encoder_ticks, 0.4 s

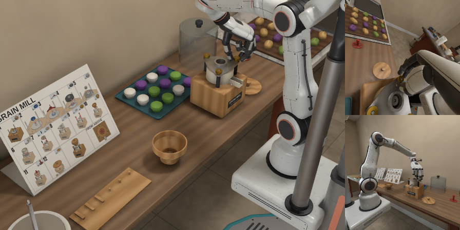R joints 14 10 101 -66 106 87, 473 -236 215, -2 2 -100, -63 -78 0, 23, tips 22 44 176, 34 89 178, 9 88 177, -14 57 87, -30 57 78. Torso joints 456. Base. Camera -419 1211 1275, 50 -59 -63, -76 -65 1
2212,2165,3192,1294,3260,3036,23,22,44,176,34,89,178,9,88,177,-14,57,87,-30,57,78,456,0,0,2048

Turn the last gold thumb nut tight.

2234,1964,3417,1385,2809,2788,24,21,44,177,34,87,178,9,87,178,-14,57,90,-30,56,81,456,0,0,2048
